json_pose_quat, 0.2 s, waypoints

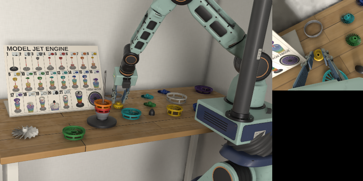R 519 272 806, 49 -11 -86, -22 -98 0, 34. Base. Camera -768 911 1300, 83 -47 -30, -46 -88 10
{"arm": {"position": [0.519, 0.272, 0.806], "rotation": [0.027, 0.959, -0.107, 0.260], "gripper": 0.034}, "base": [0.000, 0.000, 0.000]}

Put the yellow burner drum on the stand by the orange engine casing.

{"arm": {"position": [0.519, 0.271, 0.805], "gripper": 0.000}}
